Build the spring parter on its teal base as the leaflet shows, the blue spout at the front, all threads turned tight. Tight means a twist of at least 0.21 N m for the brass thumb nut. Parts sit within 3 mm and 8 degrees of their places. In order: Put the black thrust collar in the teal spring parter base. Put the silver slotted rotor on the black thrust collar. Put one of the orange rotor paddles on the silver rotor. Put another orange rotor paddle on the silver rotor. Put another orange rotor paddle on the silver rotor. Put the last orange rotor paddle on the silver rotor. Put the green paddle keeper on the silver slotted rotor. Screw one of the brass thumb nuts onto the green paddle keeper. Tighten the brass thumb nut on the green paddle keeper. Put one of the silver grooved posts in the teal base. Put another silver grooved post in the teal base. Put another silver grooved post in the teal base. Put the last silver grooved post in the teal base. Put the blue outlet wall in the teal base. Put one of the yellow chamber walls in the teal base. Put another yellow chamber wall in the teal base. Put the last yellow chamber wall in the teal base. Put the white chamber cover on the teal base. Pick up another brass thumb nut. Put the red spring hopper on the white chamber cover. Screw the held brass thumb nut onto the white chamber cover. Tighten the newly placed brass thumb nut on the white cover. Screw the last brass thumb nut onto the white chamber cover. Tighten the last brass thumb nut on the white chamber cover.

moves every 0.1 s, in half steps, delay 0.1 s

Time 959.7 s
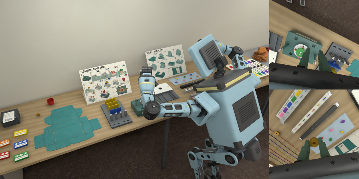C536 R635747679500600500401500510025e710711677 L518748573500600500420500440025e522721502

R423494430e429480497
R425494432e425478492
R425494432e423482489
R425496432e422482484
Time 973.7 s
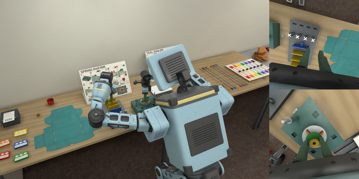C536 R517772596500600499487501599033e593717610 L449748556500600500409500458025e439721485

R501500502500388500500
R500500500500390500500
R499500498498390501500
R500500500498390501500
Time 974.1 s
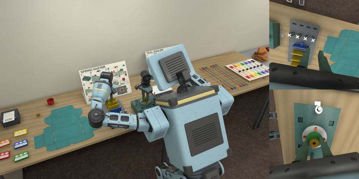C536 R516772596500600499417500556033e593720611 L449748556500600500409500458025e439721485

R501500502500390500500e497502500
R500500500500390500500
R499500498498390501500
R500500500498390501500
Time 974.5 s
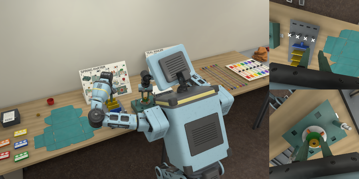C536 R517772596500600499403500476033e593721611 L449748556500600500409500458025e439721485

R500500500500390500500
R500500500500388500500
R500500500500394500482
R500500500500432500500
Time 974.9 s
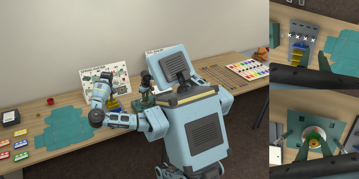C536 R517772596500600499461499408029e593723611 L449748556500600500409500458025e439721485

R500502500500482500500
R499502498500538500500
R499502498500584500500
R499502498500606500500e499488498
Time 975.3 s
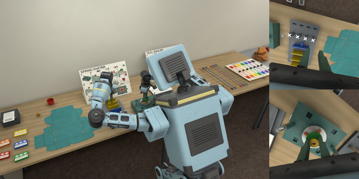C536 R517772596500600500451500413026e593723611 L449748556500600500409500458025e439721485

R499502498500612500500
R499502498500610500500
R499502498500610500500
R499502498502610499500
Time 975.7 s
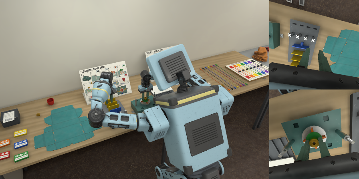C536 R517772596500600499401500488026e593721611 L449748556500600500409500458025e439721485

R499502498502610499500
R499502498500610500500
R499502498500610500500e502486499 Le500502500
R499502498500610500500
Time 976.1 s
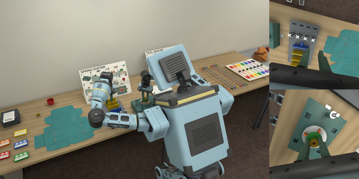C536 R517772596500600499418500557026e593718610 L449748556500600500409500458025e439721485

R499502498500610500500
R499502498500610500500
R499502498500610500500
R499502498500610500500
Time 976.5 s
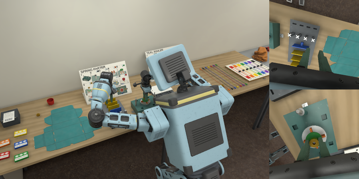C536 R517772596500600499499501600026e593716610 L449748556500600500409500458025e439721485

R499502498502610499500
R499502498500610497500
R499502498500610500500e499484496
R499502498500610500500
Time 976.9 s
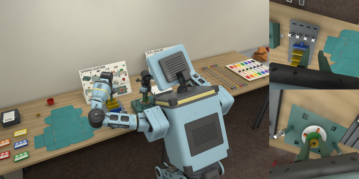C536 R517772596500600499574501568026e593714609 L449748556500600500409500458025e439721485

R499500498502608499500
R499500498502610499500
R499500498500610500500
R499500498500610500500e497480492
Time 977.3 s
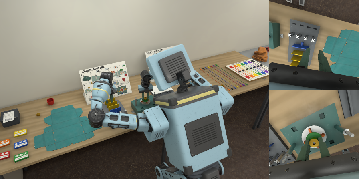C536 R517772596500600500600500502026e593710608 L449748556500600500409500458025e439721485

R499500498500610500500
R499500498500610500500
R499500498500604500500
R499500498500570500500
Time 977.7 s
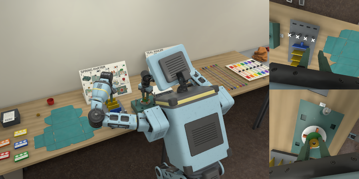C536 R517772596500600500568500427026e593706607 L449748556500600500409500458025e439721485

hold
hold
hold
R499500498500454500510
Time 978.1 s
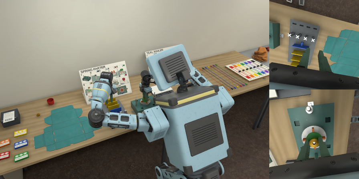C536 R517772596500600500552500415026e593706607 L449748556500600500409500458025e439721485

R499500498500406500507
R500500500500390500500
R501500502498390501500
R501500502498390501500
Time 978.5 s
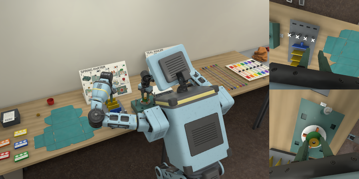C536 R516772596500600499594500465036e593710608 L449748556500600500409500458025e439721485

R501500502500390500500e498514504
R500500500500388500500
R500500500500390500500
R500502500500392500500
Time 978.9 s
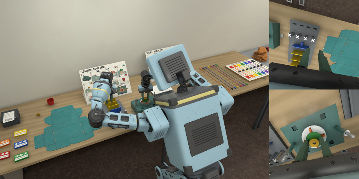C536 R517772596500600499584500555033e593713609 L449748556500600500409500458025e439721485

R500500500498390501500
R500500500498390501500
R500500500500390500500e504506502
R500500500500390500500
